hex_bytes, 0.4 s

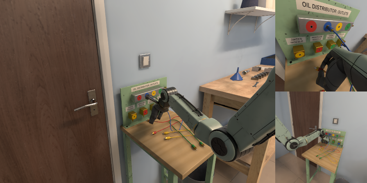R 59 500 848, -39 92 -5, 16 12 98, 0, tips 23 43 127, 24 70 130, 8 54 76, -13 52 67. Base. Camera 546, -1 33 94, 100 4 0

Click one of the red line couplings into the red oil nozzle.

8018A66D369E8CADA2FFF800800800800800800800800800800800800800800800
